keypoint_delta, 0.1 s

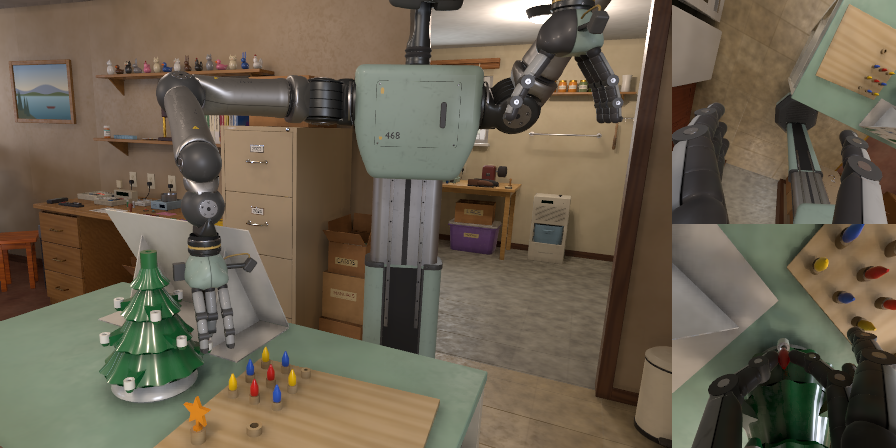R -236 381 844, 1 100 -2, 46 -2 -89, 9, tips 0 -15 144, 23 77 145, 0 12 146, -23 77 145. L 352 -31 763, 0 100 0, -100 0 9, 126, tips 0 76 145, 23 -74 147, 0 -74 147, -23 -74 147. Base. Camera 471, 0 20 98, 100 -2 0

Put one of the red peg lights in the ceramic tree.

R500510500504500492495501508t500502499i500500500m500497499r500500500 L500500500499500500499500500 B500500500
